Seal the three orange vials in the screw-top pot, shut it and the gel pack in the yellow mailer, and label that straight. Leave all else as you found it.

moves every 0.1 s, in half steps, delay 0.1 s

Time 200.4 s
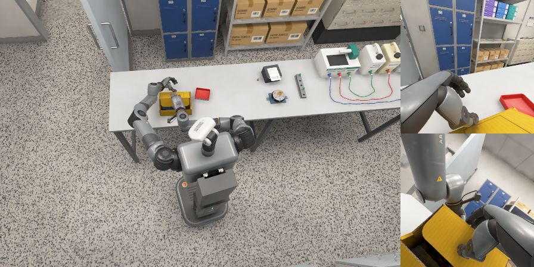C568 R467893470484579559479438576039t517520623i526576625m506574624r487541560e570880422 L470908506565576501501501400049t517485624i527420624m506420624r487460567e423832402

R502510499t499498500r500500501
R502520499r500499502e502498499 Lt499508500
R502524499t499498500m500501500r500499503e502500499
R501524497r500500503e501502497 Lt498509500
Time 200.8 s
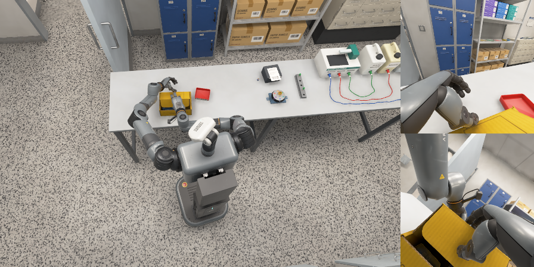C568 R467896469484579559479438576041t517518623i526576625m506575624r487541562e571880422 L470908506565576501501501400049t517485624i527420624m506420624r487460567e423832402

R502524495i500499500
R502522493
R501522491i500499500r500500501
R500520489 Lt498509499
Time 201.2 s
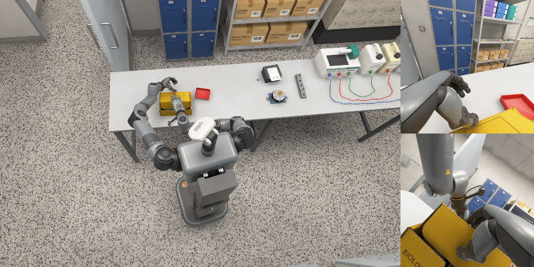C568 R467900467484579559479438576044t517516623i526577625m506576624r487541564e571881421 L470908506565576501501501400049t517486624i527420624m506420624r487460567e423832402

R502514482i500499500
R503508473i500499500 Lt499510499
R502508471r500500501
R501512474500500500500 Lt499505500
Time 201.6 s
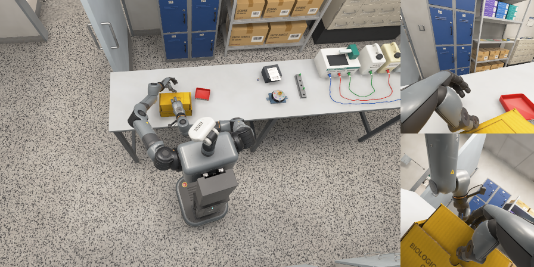C568 R468902463484579560479438576046t517515623i526579625m506577624r487541565e571882419 L470908506565576501501500400055t516492623i527420624m506420624r487460567e423832402

R499522481 Lt499501500
R500530489t501501500 L499500503t500494500
R499534496e499502498 L499496509t501492500
R499534498 L499492515
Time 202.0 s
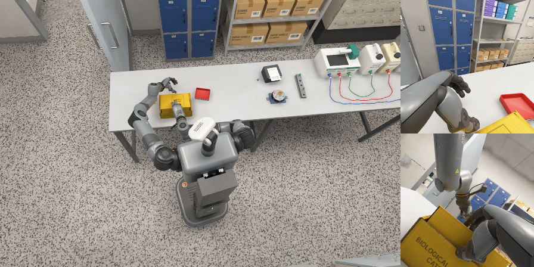C568 R468907460484578560479438576044t517517623i526577625m506577624r487541565e571884417 L470908506565576501501500400054t516491623i527420624m506420624r487460567e424832403

R500534500t500497500i500502500m500503500r500499501 L500484517
R499540503 L499478515
R498544507t501490502i500501500 L496472512
R498544511t501485503m500499500 L495472510
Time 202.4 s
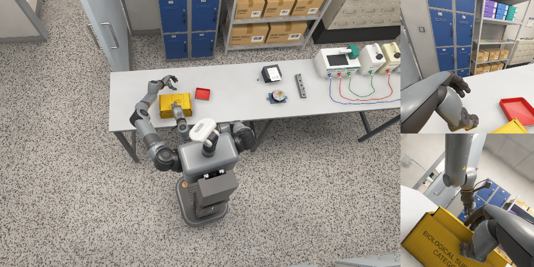C568 R468909458483578560480437575039t516527621i527582625m506582625r487540566e571884416 L471902508564577501501501400051t516487623i527420624m506420624r487460567e426829404

R499542515t502481503i500497500m500497500 L495486508
R495504510500500500500t503477504i500496500m500496500 L495520508
Rt503474504i500495500m500495500
Rt502473502 L496514508
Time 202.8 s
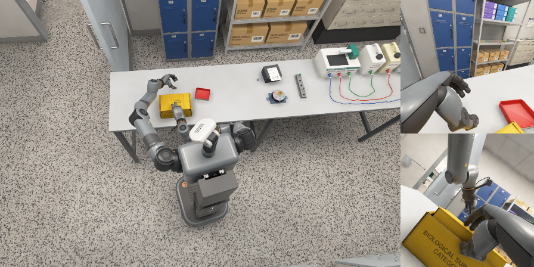C568 R468908459483578560480437575040t516523623i527580625m506580625r487540566e571885416 L470903508564576501501500400051t517487623i527420624m506420624r487460567e425828404

Rt503475501i500499500m500499500
Rt504475500
R499516503t504474499i500501500
R498516505497500499500t504473499
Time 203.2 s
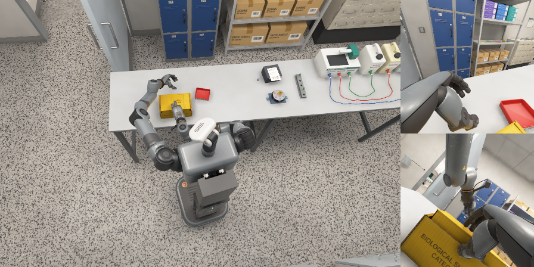C568 R468907459483578561480437575042t517520624i526578625m506579625r487540566e571884416 L470902508564576501501501400051t517487623i527420624m506420624r487460567e425829404

R498514505t503473498
R499514503t503473498
R500514500
R501514502t503475498
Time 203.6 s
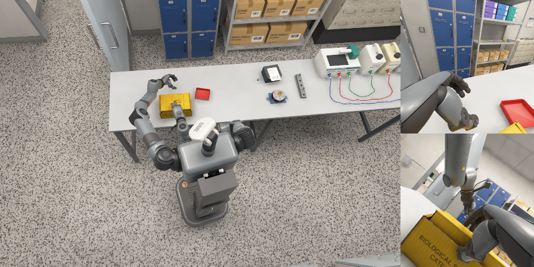C568 R467907459483578560479438576048t517514623i526579625m506579625r487540566e571884417 L470903509565576501501500400051t517487623i527420624m506420624r487460567e425829404

R499514503t503475498
R500514504t502481498
R500514504t502479498
R500514504t502486498
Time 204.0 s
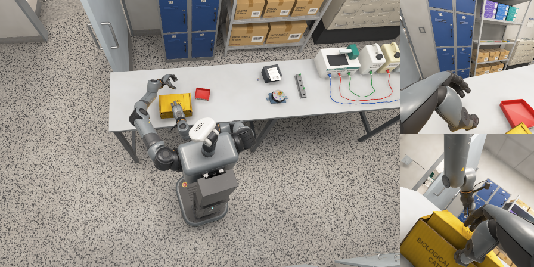C568 R468906459483579559479438576054t518508623i526579625m506579625r487540566e571884417 L470903508565576501501500400051t517487623i527420624m506420624r487460567e425829404

Rt501488498
Rt501491498
Rt500489498
Rt501494499
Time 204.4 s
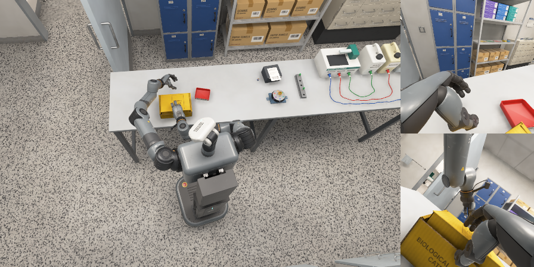C568 R468906460483579559479438576053t518509622i526579625m506579625r487540566e571884417 L470903509565576501501500400051t517487623i527420624m506420624r487460567e425829404

Rt500491499
Rt500494499
Rt499503501
Rt498509502 L500500500
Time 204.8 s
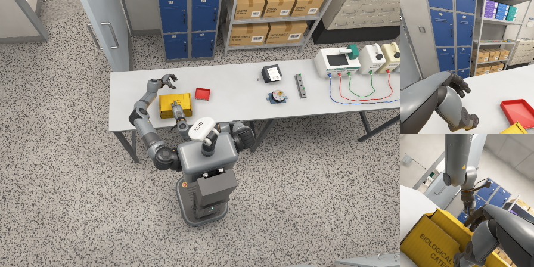C568 R467908460484579559479438576059t518504621i526579625m506579625r487540566e571884416 L470903509565576501501500400051t517487623i527420624m506420624r487460567e425829404

Rt499510502
Rt499508501
hold
hold
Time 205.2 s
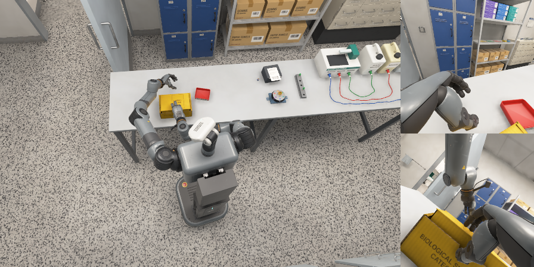C568 R467908460483579560479438576049t517513623i526579625m506579625r487540566e571884416 L470903509565576501501500400051t517487623i527420624m506420624r487460567e425829404

hold
R501500497
R505502490500494500500t501502500
R508504482500488500500
R508510486
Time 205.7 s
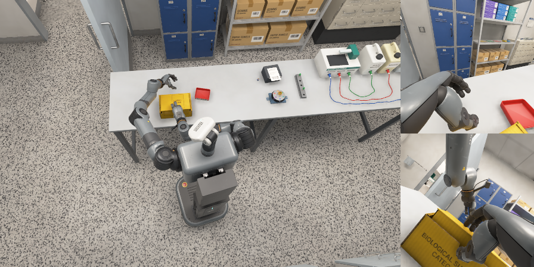C568 R468908458481579559476438575047t517515623i526579625m506579625r487540566e574884416 L470903509565576501501500400051t517487623i527420624m506420624r487460567e425829404

R502514495t500499500
R499520498
R500522500i500499500e499498503
R500516500
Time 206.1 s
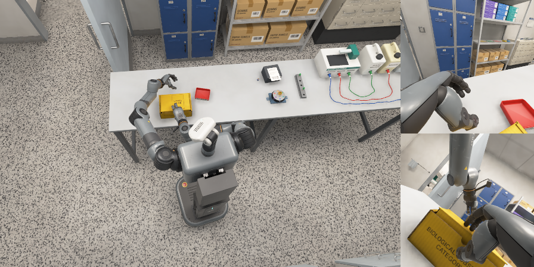C568 R469911457480578559475438575049t517514623i527580625m506579625r487540566e574885416 L470903509565576501501500400051t517487623i527420624m506420624r487460567e425829404

hold
hold
hold
R501508502
R499516503
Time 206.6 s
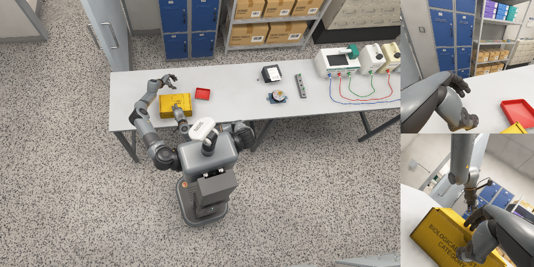C568 R469912457480578559475438574048t517514623i526579625m506579625r487540566e574884416 L470903509565576501501500400051t517487623i527420624m506420624r487460567e425829404

R498518501
R500514500
hold
R500502500m500499500
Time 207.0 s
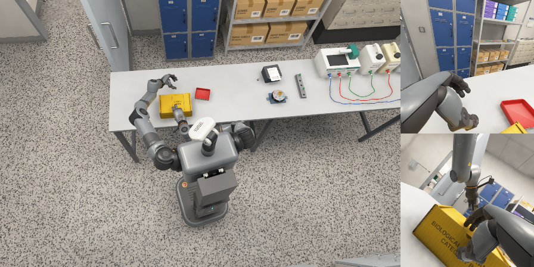C568 R469915457480578559476438574049t517514623i526579625m506580625r487540566e574885416 L470903509565576501501500400051t517487623i527420624m506420624r487460567e425829404

R500490500
R499474496m500498499
R500460489m500499500
R502456482
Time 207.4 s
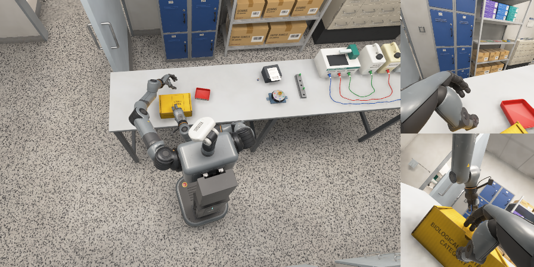C568 R468912456480579559475438575048t517514623i526579625m506579624r487540566e574885416 L470903509565576501501500400051t517487623i527420624m506420624r487460567e425829404

R503472486m500501500
hold
hold
hold
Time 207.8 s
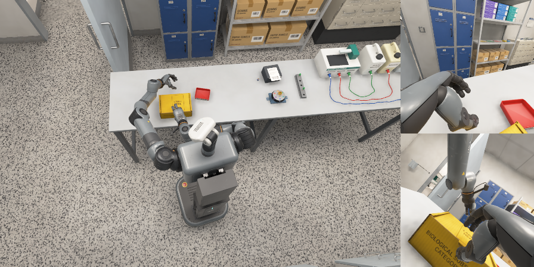C568 R469907454480579559475438575048t517514623i526579625m506579624r487540566e575885415 L470903509565576501501500400051t517487623i527420624m506420624r487460567e425829404

hold
R524488506497500499500t500503500i500497500m500498500e521492509 L482492479506502500500t500497500i500503500m500503500
R549474516495502498500t500505500i500495500m500496500e545486511 L461484457515506499500t500492500i499508500m500508500
R570464523492504496500i500495500m500496500e563482509 L444478440523508498500t500488500i499511500m500511500
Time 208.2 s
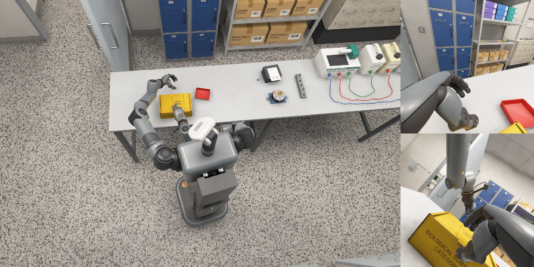C568 R472905455481580558475439576046t517515623i526578625m506579624r487540566e579883417 L467902506565576503500504400048t517486623i526422624m506421624r487460567e418829399

R582462525490506495500t500504500i499494500m500496500e572480503 L438474429525508497500t500499500i500500501m500501500
R590460529490506495500t500504500m500496500e575474502 L434472426525508497500t501495500i500501500m500502500r500500499
R592458530490506497500m500496500e577468499 L438472431525510497500t500499500i500503500m500503500r500501500
R593460532490506497500t500504500i500498500m500496500e578464497 L447478443523510498500r500501500
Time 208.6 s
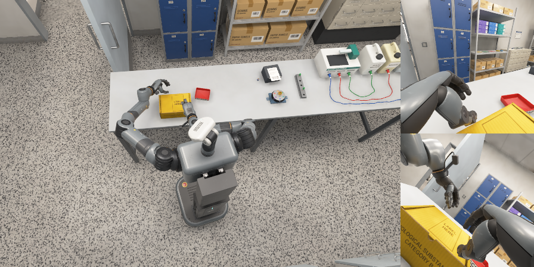C568 R488898460485584553476445580037t517520623i526572625m506574624r487540566e591880417 L455896494566574512495520402037t517480623i526426625m506427625r487460567e405831384

R593464532490508495500t500502500i500498500m500499500e576460493 L458484456516508498500t500497500r500500501
R595468533490508495500t500507499i500495499m500497499r500501498e579452488 L478492474508504497500r500499500
R595470533490506497500t500501500i500499500m500500501r500501500e581444483 Lt501491499i500503499m500503499r500499498
R597476532491506499500i500501500m500499501r500500501e583438476 Lt500498500i500501500m500501500r500500499
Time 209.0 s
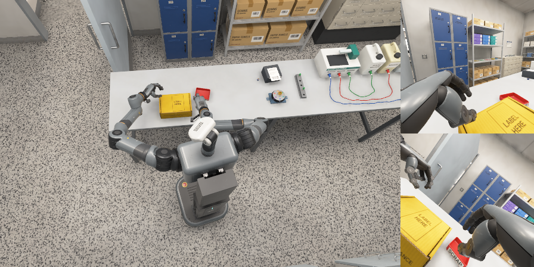C568 R508890466489588547479452585030t517524623i525569625m506571624r487540566e609870416 L446892485568571519491533406029t517476623i525432625m506432624r487460567e399834372

R600480533493508498500m500500501e581428470 L501502502500500500500t500497500i500503500m500503500
R600484533496508500500e578420463 L500500500t499502501i500499501m500499501r500500501
R599484532496506501500e575408455 Li500499500r500500501
R598486530496506501500e566396454 Lm500498500
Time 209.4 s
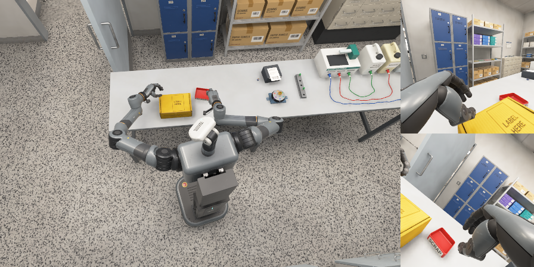C568 R530886473491590542483457589029t517524623i526570625m506570625r487540567e626855409 L446892485568571518491533406023t517473623i525434625m506434624r487460566e399834372

R598486530498506501500e554384455 Lt500501500
R594488529e538376458
R591488528501504502500
R577490525501504502500e506396470
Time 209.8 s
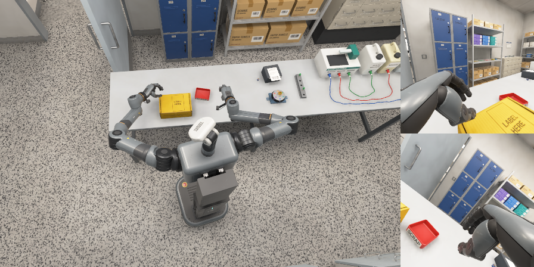C568 R553882480491591541487458590030t517524623i526570625m506570625r487540567e639823397 L446892485568571518491533406026t517474624i525432624m506432624r487460567e399834372

R558492519e508458465
R553492517500502500500e515508454
R563490520501504502500e518530444
R579488524503504501500e519534435
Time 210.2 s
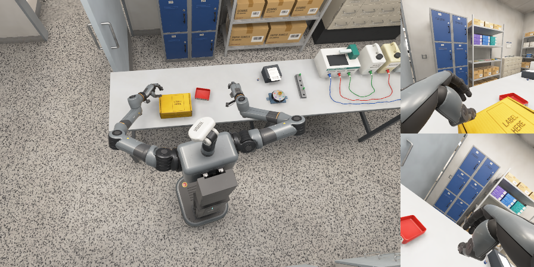C568 R565881484491591541488459590030t517524623i526570625m506570625r487540567e641818391 L446893485568571518491533406026t517475624i525432624m506432624r487460567e399834372

R596486529504504500500e516532432
R603486530505502502500e511524436
R601486531507502502500e506520453
R601488531506502500500e503514463
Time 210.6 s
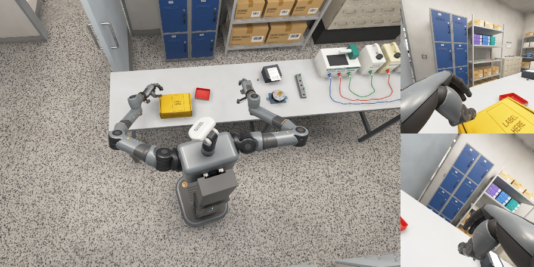C568 R587878491490590543491456589030t517524623i526570625m506570625r487540567e644825375 L446892485568571518491533406026t517475624i525432624m506432624r487460567e399834372

R601488531509500501500e502512470
R599488532509498501500e501516478
R598488530509498501500e499524481
R598486530513498500500e498526490
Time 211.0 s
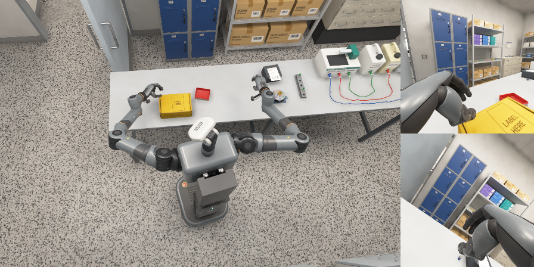C568 R608875498489587548491451586030t517524623i526570625m506570625r487540567e644828370 L446893485568571518491533406026t517475624i525432624m506432624r487460567e399834372

R600488529513496500500
R600488529513496500500
R598486530515496501500
R598488530515496501500
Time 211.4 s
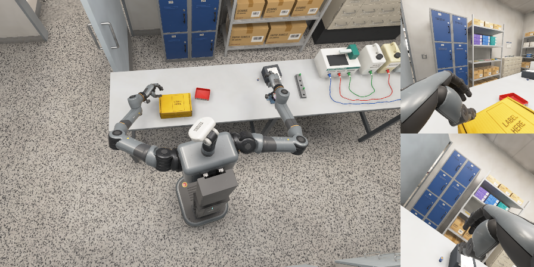C568 R628872503488583555488444582030t517524623i526570625m506570625r487540567e644833370 L446892485568571518491533406026t517475624i525432624m506432624r487460567e399834372

R598488530513496500500
R597488530513496500500
R593488527515496499500
R581490523512496498500
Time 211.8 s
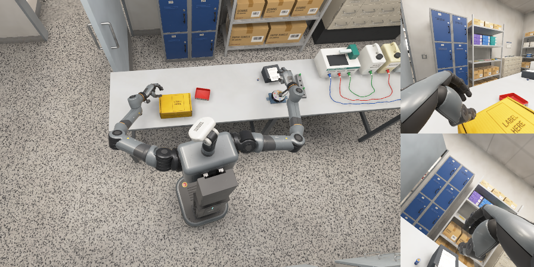C568 R649869510485576563486436575030t517524623i526570625m506570625r487540567e642839377 L446892485568571518491533406026t517475624i525432624m506432624r487460567e399834372

R562490518508498499500
R533494509
R510498503
hold
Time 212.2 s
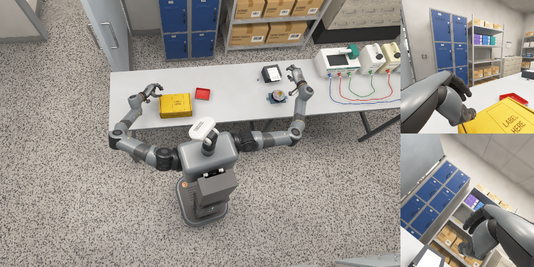C568 R662867514484572567484431570030t517524623i526570625m506570625r487540567e640841386 L446893485568571518491533406026t517475624i525432624m506432624r487460567e399834372

hold
hold
R500504500
R500510500e500512500 Le497504499
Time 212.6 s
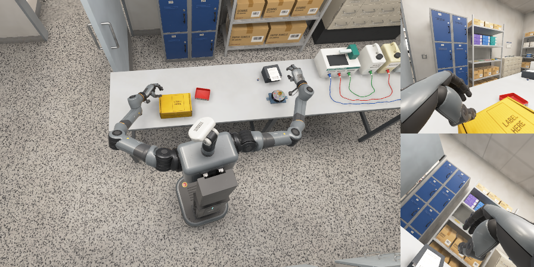C568 R662867514485572567484431570030t517524623i526570625m506570625r487540567e640841386 L446892485568571518491533406026t517475624i525432624m506432624r487460567e399834372

R500518500e500520500 L500498500e497506497
R499522498e500526500 Le496508495
R500526500e500528500 Le496508495
R500532500e500534500 L500498500e494512496
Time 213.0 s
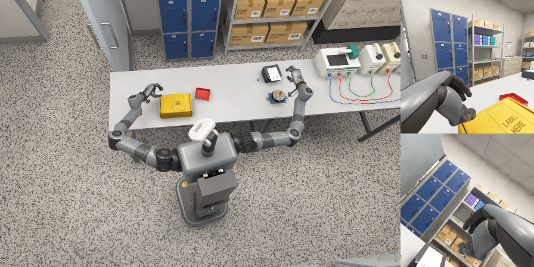C568 R662871514485572567484431570030t517524623i526570625m506570625r487540567e640846386 L446892485568571518491533406026t517475624i525432624m506432624r487460567e398835372

R500538500e502538499 Le496514495
R500538500e500538500 L501496502502500499500e496512495
R500540500e500540500 Le496512495
R500540500e500542500 Le496514495
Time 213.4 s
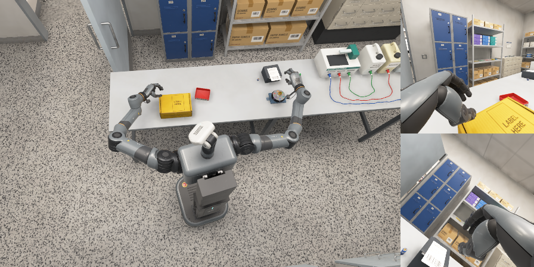C568 R662880514485572567484431570030t517524623i526570625m506570625r487540567e640855386 L446892485568571519491534406026t517475624i525432624m506432624r487460567e397838370

R499542498e502542499 Le498516494
R500538500e500540500 Le498514494
R500534500e500536500 Le499514496
R500532500e500532500 L498500501e499512496
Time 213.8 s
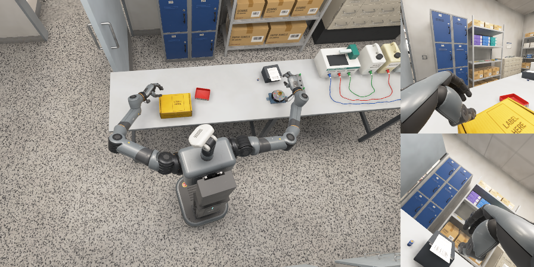C568 R662888514485572567484431570030t517524623i526570625m506570625r487540567e640863386 L446892485568571519491533406026t517475624i525432624m506432624r487460567e396842369

R499528498e500528500 Le499510498
R499522498e500522500 Le499508498
R500514500e500516500 Le499508498
R500508500e499510498
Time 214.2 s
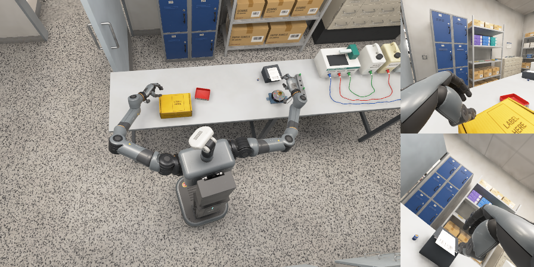C568 R662894514485572567484431570030t517524623i526570625m506570625r487540567e640868385 L446892485568571518491533406026t517475624i525432624m506432624r487460567e396844369

Re500504500 L500502500
hold
hold
hold
R495520517504500500500
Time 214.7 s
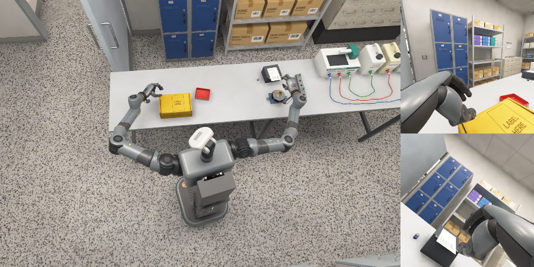C568 R662895514485572567484431570030t517524623i526570625m506570625r487540567e640869385 L446892485568571518491533406026t517475624i525432624m506432624r487460567e396844369

R489538534507500502500
R483546547507500502500
R483546547507502502500
R486542537507502502500 L500500500
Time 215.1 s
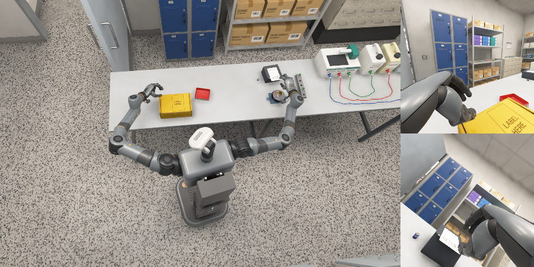C568 R659902521484569571485428567030t517524623i526570625m506570625r487540567e635878395 L446893485568571518491533406026t517475624i525432624m506432624r487460567e396844369

R489536528
R494532519502500499500
R495532515502500499500
R495528517
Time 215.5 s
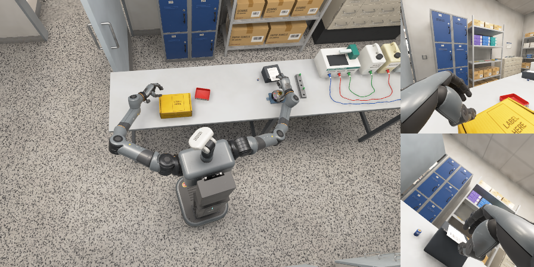C568 R657910527484567573485426565030t517524623i526570625m506570625r487540567e630883402 L446892485568571518491533406026t517475624i525432624m506432624r487460567e396844369

R496522518
R496514523
R496508523
R497500514
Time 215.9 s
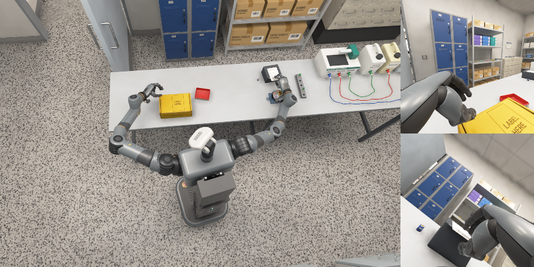C568 R656914532484566573485425565030t517524623i526570625m506570625r487540567e625884410 L446893485568571518491533406026t517475624i525432624m506432624r487460567e396844369

R500500504
hold
Rt500503500i500497500m500497500
Rt500505500i499495500m500494500
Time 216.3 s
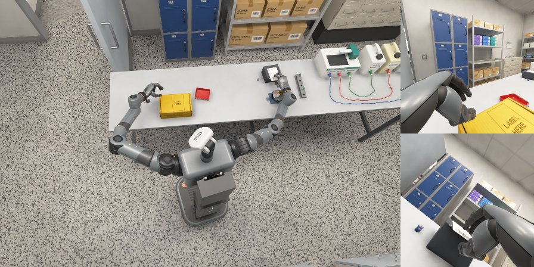C568 R656914533484567573485425565030t517524623i526570625m506570625r487540567e624884411 L446893485568571518491533406026t517475624i525432624m506432624r487460567e396844369

Ri499495500
Rt500504500i499494500m500494500
Rt500503500i499494500m500494500
Rt500504500i499494500m500494500
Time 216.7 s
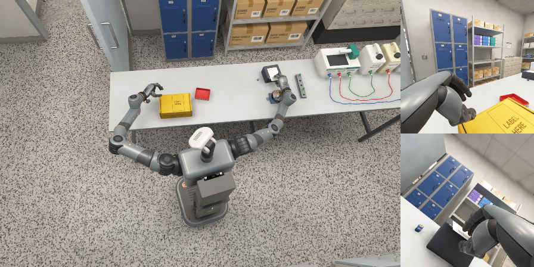C568 R656914533484567573485425565018t517529623i525563625m506563625r487540567e624884411 L446893485568571518491533406026t517475624i525432624m506432624r487460567e396844369

Rt500504500i499494500m500494500
Rt500504500i499494500m500494500
Rt500504500i499494499m500496499
Rt500501500i500497500m500498499
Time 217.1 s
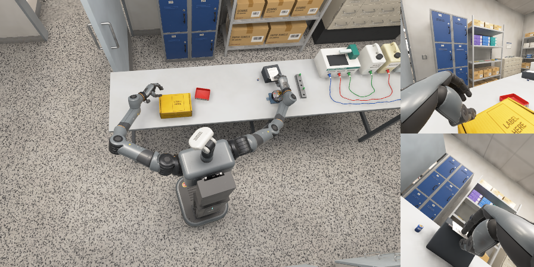C568 R656914533484567573485425565009t517532624i524557625m506558626r487540567e624884411 L446893485568571518491533406026t517475624i525432624m506432624r487460567e396844369

Rt500507498i500496498m500495497r500500499
Rt500508497r500500497
Rt501510497i500494498m500493498
Rt501510497m500492497r500500497
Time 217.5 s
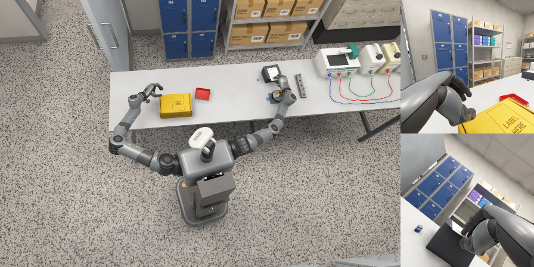C568 R656914533484566573485425565004t517535623i524555624m506557625r487540565e624884411 L446893485568571518491533406026t517475624i525432624m506432624r487460567e396844369

Ri499493498m500491497r500500497
Rt501509497i499492497m500491496r500500497
Rt501510497
R500504500t501511497i499492497m500490495r500501498
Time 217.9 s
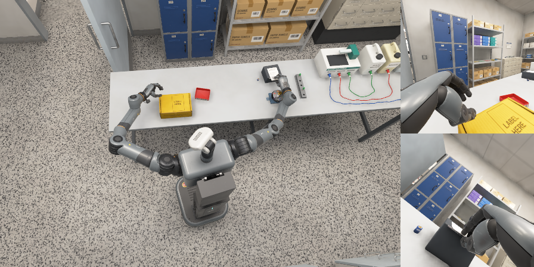C568 R656913533484566573485425564002t517537622i524554625m506556625r487540562e624884411 L446892485568571518491533406026t517475624i525432624m506432624r487460567e396844369

R499494498i499491497r500501498
R500482496t502511496i499491496m500490495r500501498
R502470493500500500500t502511496i499490496r500501498
R504460488505500502500t503513495i499489495m500491496r500501498
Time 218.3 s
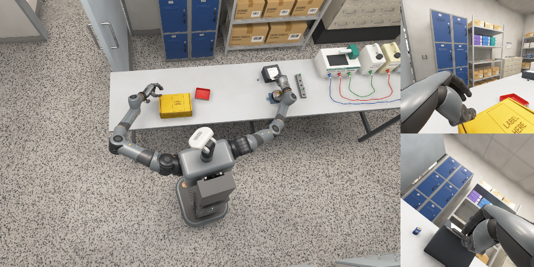C568 R656912533484566573485425565000t516539622i524553625m506553624r487541560e626883409 L446893485568571518491533406026t517475624i525432624m506432624r487460567e396844369

R504450482510500503500t503514495m500493497r500501498
R502446482514500503500
R503442486517500505500r500501499
R503438486517500505500
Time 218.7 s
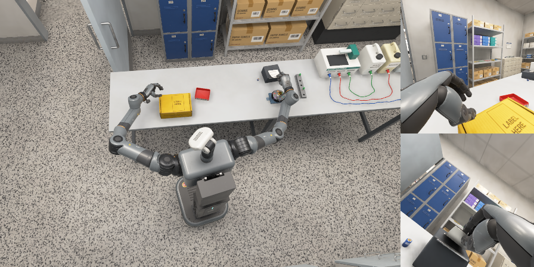C568 R657900529483560578487420559000t517539622i524552624m506551624r487542557e631882401 L446892485568571518491533406026t517475624i525432624m506432624r487460567e396844369

R503436486516500503500
R501444487514500503500
R502466493
hold
